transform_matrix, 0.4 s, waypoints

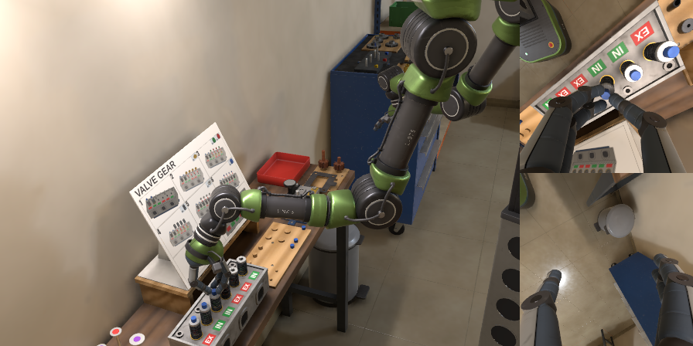R 559 -413 960, 27 -10 -96, 96 -1 27, 126, tips 0 -75 146, 12 74 147, -12 74 147. L 413 606 992, -2 -4 -100, 37 93 -5, 3, tips 0 12 146, 12 -11 147, -12 -6 146. Base. Camera -413 1164 1867, 64 -58 -50, -70 -71 -8
right matrix: 0.034 0.963 0.268 0.559 0.995 -0.008 -0.096 -0.413 -0.091 0.270 -0.959 0.960; gripper: 0.126; thumb: 0.000 -0.075 0.146; index: 0.012 0.074 0.147; middle: -0.012 0.074 0.147
left matrix: -0.928 0.373 -0.022 0.413 0.374 0.927 -0.040 0.606 0.005 -0.045 -0.999 0.992; gripper: 0.003; thumb: 0.000 0.012 0.146; index: 0.012 -0.011 0.147; middle: -0.012 -0.006 0.146
base: 0.000 0.000 0.000

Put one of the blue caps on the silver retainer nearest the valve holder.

right matrix: 0.028 0.965 0.260 0.559 0.996 -0.004 -0.091 -0.414 -0.086 0.261 -0.961 0.959
left matrix: -0.928 0.373 -0.022 0.413 0.374 0.927 -0.040 0.606 0.005 -0.046 -0.999 0.991; index: 0.012 -0.012 0.148
